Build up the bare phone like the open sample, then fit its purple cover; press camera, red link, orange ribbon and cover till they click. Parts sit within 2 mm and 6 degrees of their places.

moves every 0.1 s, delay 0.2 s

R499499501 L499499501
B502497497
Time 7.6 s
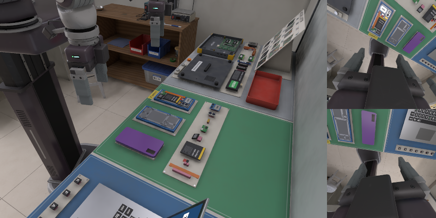C539 R459574363500600500488500401094e438451373 L497568434500600501486501401094e458458459

B509488489
B517475479
B524464470
B528457464
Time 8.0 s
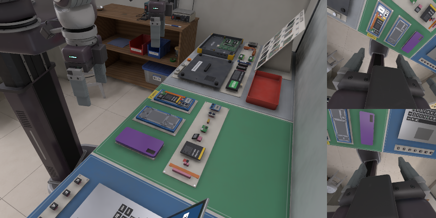C539 R458573359501600499485499401094e438451371 L498568430500600500484500401094e459458456

B531452460
B531451459
B530453461
B526460466
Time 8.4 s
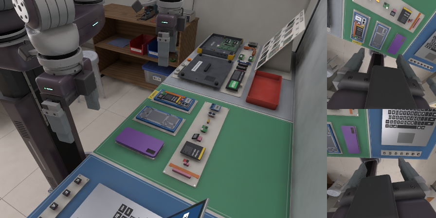C539 R459574329500600500474500403094e439451346 L506568394500600501473501404094e469458429

B520469474
B513480483
B506492492
hold
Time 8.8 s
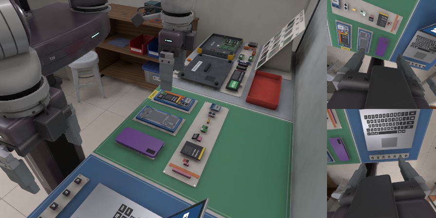C539 R455574304500600500465501406094e437451321 L509568365500600501463501407094e476457400

hold
hold
hold
hold
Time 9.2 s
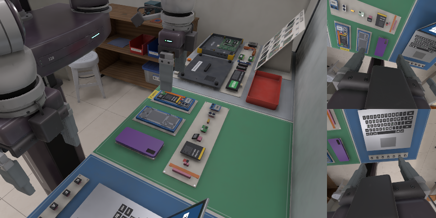C539 R455574306500600500465500406094e437451321 L509568366500600500463500407094e477457400

hold
hold
hold
hold
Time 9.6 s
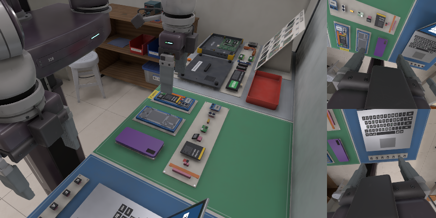C539 R455574304500600500465500406094e437451320 L509568365500600501463501407094e477458399

L506509507500500500460
L513520513500501500460
L520530519500502500460
L524535524500502500468
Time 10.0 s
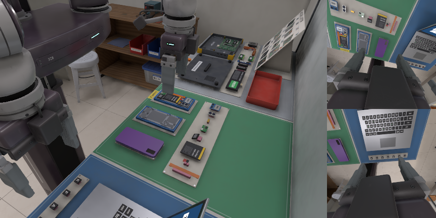C539 R455574305500600500465500406094e437451320 L511571367500600501463501407077e478458399

L526538526
L526539526499502499500
L526539526
L527539526500502499500
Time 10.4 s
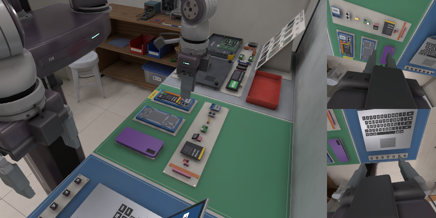C539 R455574305500600500465500406094e437451320 L522587377499600501460500408029e490468399

L527539526500502499500
L527540526500502499500
L526539526500502499500
L526539526500502499500
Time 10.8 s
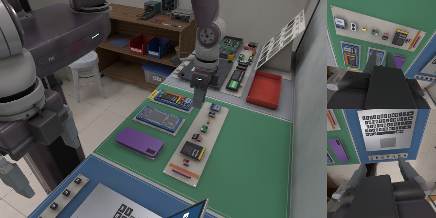C539 R455574305500600500465500406094e437451320 L533604387499600500458499409029e502483403

L526538525500502498500
L524536523500502498500
L518530517
L511522511
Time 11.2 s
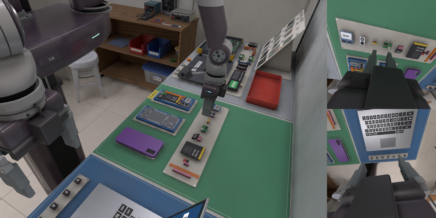C539 R455574305500600500465500406094e437451320 L546624399499600500454500411029e514505411

L505511505
hold
L499499500
hold
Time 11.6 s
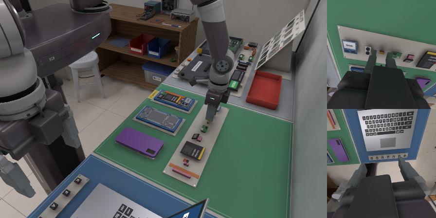C539 R455574305500600500465500406094e437451320 L549630402500600500454500411029e515512413

hold
hold
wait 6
L497503501500501500500
L496508501
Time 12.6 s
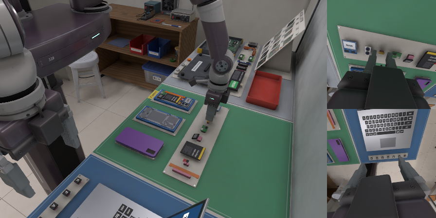C539 R455574305500600500465500406094e437451320 L549630402500600500454500411029e515511413

L497511501
L499510501
L499505501
hold
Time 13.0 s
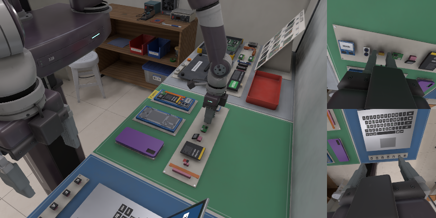C539 R455574305500600500465500406094e437451320 L548634402500600500453500412029e515514413

hold
hold
L499500500500500500485
hold
hold
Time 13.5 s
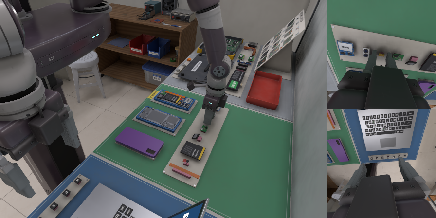C539 R455574305500600500465500406094e437451320 L548635402500600500453500412029e515516413

hold
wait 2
L499495501
L497489501
L489484499
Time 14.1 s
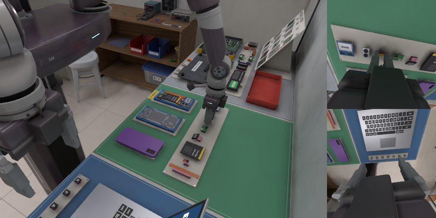C539 R455574305500600500465500406094e437451320 L548634402500600500453500412017e515515413

L478483497
L463488495
L451495493
L446498493
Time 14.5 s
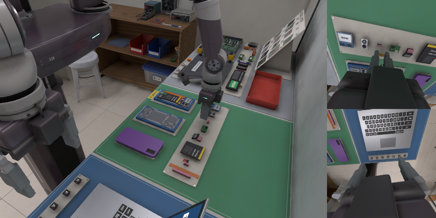C539 R455574305500600500465500406094e437451320 L539628401501600500453500412017e513506411

L446499493
L447500494
Re499500500 L451501495e488497479
L464506496e492504482
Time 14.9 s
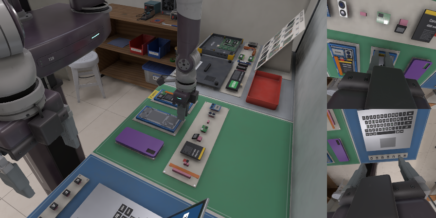C539 R455574305500600500465500406094e437451320 L516628398501600500453500412017e506501403

L480511497
L491508499
L497502501
hold
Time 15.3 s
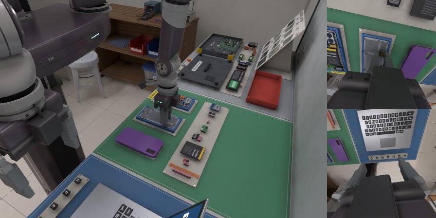C539 R455574305500600500465500406094e437451321 L505631396500600500453500411017e503503398

hold
hold
hold
hold
L499501500
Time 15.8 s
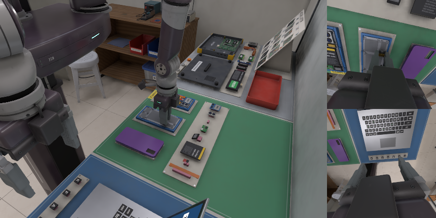C539 R455574305500600500465500406094e437451320 L505631396500600500453500412017e503503398

L498503500
L497503501
L497504501
L498504501
L499504501
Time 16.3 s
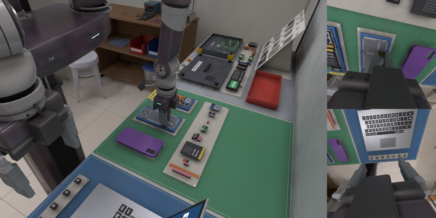C539 R455574305500600500465500406094e437451320 L504632396500600500453500412017e503504397

L500503500
hold
hold
L499499501
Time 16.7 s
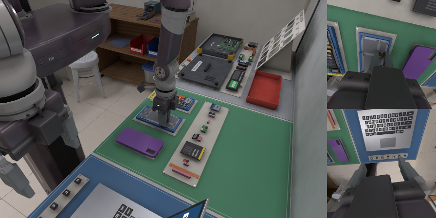C539 R455574305500600500465500406094e437451320 L504634396500600500453500412017e503506397

hold
hold
hold
L500499500500500500504
hold
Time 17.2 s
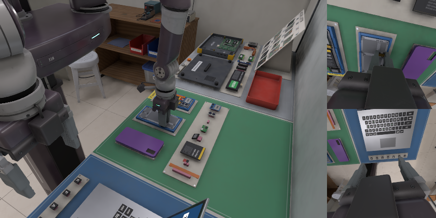C539 R455574305500600500465500406094e437451320 L504634396500600500453500412017e503506397

hold
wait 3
L499498501
L499494501
L499492501
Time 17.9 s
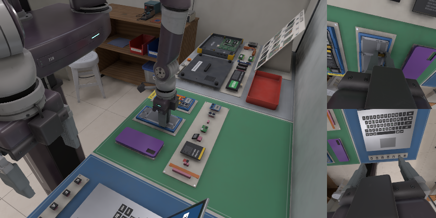C539 R455574305500600500465500406094e437451320 L504634396500600500453500412021e503506397

L499494501
hold
hold
L506494504500500500530
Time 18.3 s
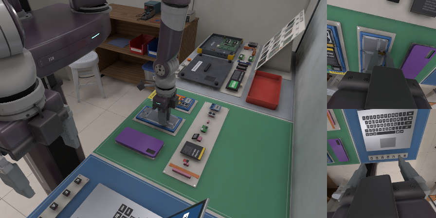C539 R455574305500600500465500406094e437451320 L504632396500600500453500412021e503504397

L515489508
L527491514
L538496520
L544499523
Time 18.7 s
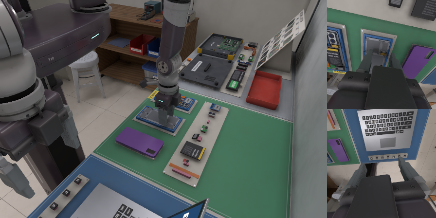C539 R455574305500600500465500406094e437451320 L509629398500600500453500412051e506501402

L546499523
L546499524
L546499524
L546499524
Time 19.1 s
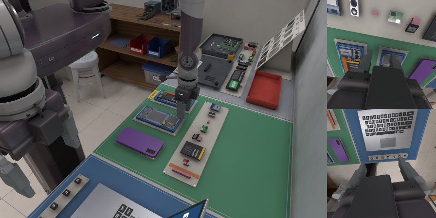C539 R455574305500600500465500406094e437451320 L526629407500600500453500412051e512502412

L545499523
L545499522
L542500521500500499500
L531505516
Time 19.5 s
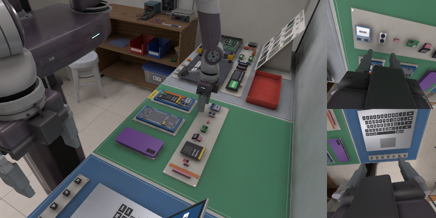C539 R455574305500600500465500406094e437451321 L548629418499600500453500412051e518509425

L518509509
L508506504
L502501501
hold
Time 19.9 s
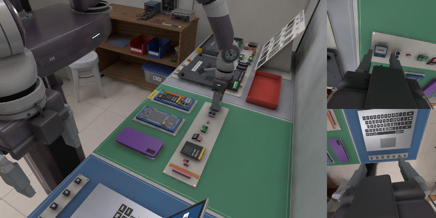C539 R455574305500600500465500406094e437451321 L560631424499600500453500412051e520516428

hold
hold
hold
hold
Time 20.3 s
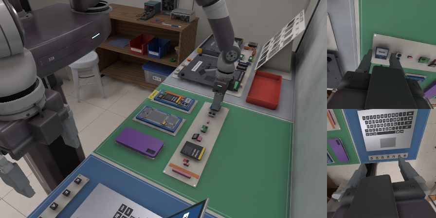C539 R455574305500600500465500406094e437451321 L561632424500600500453500412051e520517429

L499503499
L498508499
L498509500
L499508500
L499504500
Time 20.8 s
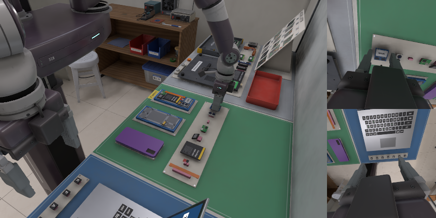C539 R455574305500600500465500406094e437451321 L560634424500600500453500411051e520518428

L499501500
hold
hold
L499499500500500500486
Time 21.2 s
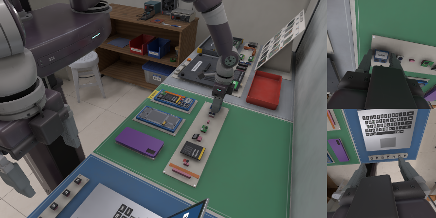C539 R455574305500600500465500406094e437451321 L560636424500600500453500411051e520521428

hold
hold
hold
hold
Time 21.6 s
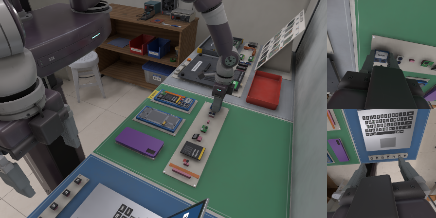C539 R455574305500600500465500406094e437451321 L560636424500600500453500411039e520521428

hold
L499495500
L497490500
L491484497
L483480492
L469485485
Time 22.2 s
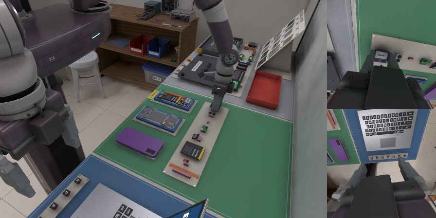C539 R455574305500600500465500406094e437451321 L560633424500600500453500411039e520519428

L458493480
L453498478
L451499478
L451500478
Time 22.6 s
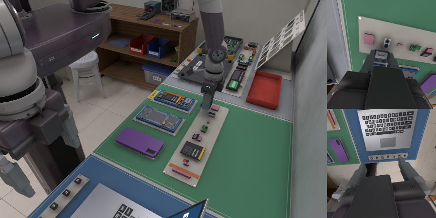C539 R455574305500600500465500406094e437451321 L543628415501600500453500412039e516505421

L452500478
L453500478
Re501500500 L457502480e480500477
Re502500500 L469508486e481508485
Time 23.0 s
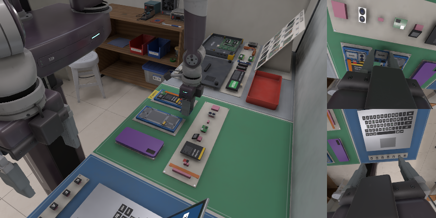C539 R455574305500600500465500406094e437451320 L525628407501600500453500412039e512502413

Re502500499 L484512492e486513493
L494509497e493510497
hold
hold
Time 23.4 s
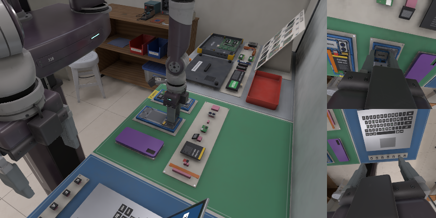C539 R455574305500600500465500406094e438451320 L513632401500600500453500412039e505505406

L499499500
hold
hold
hold
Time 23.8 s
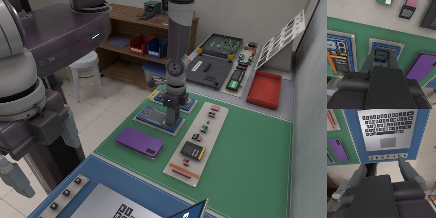C539 R455574305500600500465500406094e437451320 L513632401500600500453500412039e504505406

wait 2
L500500501
L500502501
L500504501500500501500
L500504501
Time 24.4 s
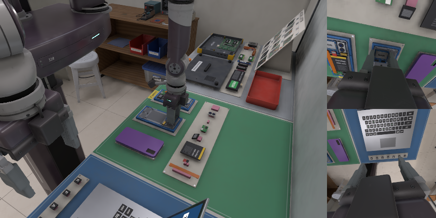C539 R455574305500600500465500406094e437451320 L513633401500600500453500412039e504506406

L500503500500500500500
hold
hold
L499500501500500500504
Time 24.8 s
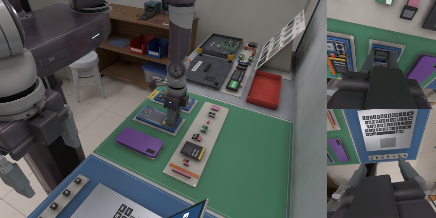C539 R455574305500600500465500406094e437451320 L513634401499600500453500412039e504507406

hold
hold
hold
hold
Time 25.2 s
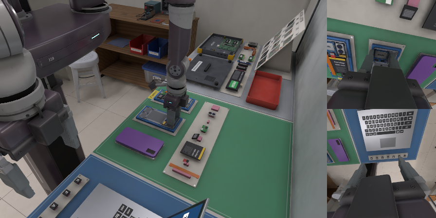C539 R455574305500600500465500406094e437451320 L513634401500600500453500412043e505507406

hold
hold
L499495500
L500491500
L500493501
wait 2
